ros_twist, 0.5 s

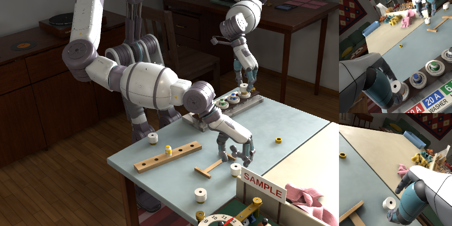R 828 -311 848, 1 0 -100, 94 34 1, 32, tips 21 21 153, 21 94 155, 9 54 93. L 551 93 872, -1 -1 -100, -98 18 1, 18, tips 22 -32 153, 23 -84 154, 9 -55 78. Base. Camera 1504 -1176 1673, -65 57 -51, 68 73 -6

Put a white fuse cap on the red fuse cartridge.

right_twist: {linear: {x: 0.000, y: 0.000, z: 0.000}, angular: {x: 0.00, y: 0.00, z: 0.00}}
right_gripper: {position: 0.032}
right_thumb: {thumb_x: 0.000, thumb_y: 0.000, thumb_z: 0.000}
right_index: {index_x: 0.000, index_y: 0.000, index_z: 0.000}
right_middle: {middle_x: 0.000, middle_y: 0.000, middle_z: 0.000}
left_twist: {linear: {x: -0.001, y: 0.000, z: -0.002}, angular: {x: 0.00, y: 0.00, z: 0.00}}
left_gripper: {position: 0.002}
left_thumb: {thumb_x: 0.000, thumb_y: 0.000, thumb_z: 0.000}
left_index: {index_x: 0.000, index_y: 0.000, index_z: 0.000}
left_middle: {middle_x: 0.000, middle_y: 0.000, middle_z: 0.000}
cmd_vel: {linear: {x: 0.000, y: 0.000}, angular: {z: 0.000}}
